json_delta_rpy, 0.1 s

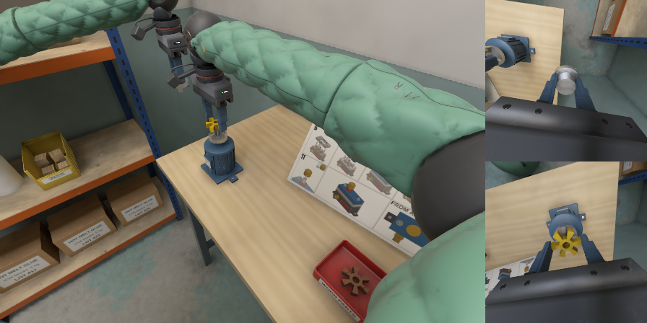R 579 419 178, 0 0 -100, -12 99 0, 54. L 559 619 236, 0 0 -100, 0 100 0, 33. Camera 378 -70 520, 36 63 -68, 86 -51 -2

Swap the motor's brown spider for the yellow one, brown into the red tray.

{"right": {"position": {"x": -0.1, "y": 0.1, "z": -3.9}, "grip": 0.44}, "left": {"grip": 0.00}}
